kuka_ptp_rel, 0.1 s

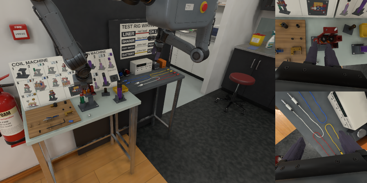R joints -10 4 -11 120 31 -99 95, 391 -218 1098, 19 8 -98, 91 -40 14, 94. L joints -49 96 -36 119 29 -18 -106, 242 440 1044, 54 -11 -83, -18 -98 1, 24. Torso joints 711. Base. Camera -601 650 1523, 70 -50 -51, -56 -83 5

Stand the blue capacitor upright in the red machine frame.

L: PTP_REL {A1 0.56, A2 -2.26, A3 -0.12, A4 -0.33, A5 -1.55, A6 -4.68, A7 5.89}
L: GRIP(26.5)
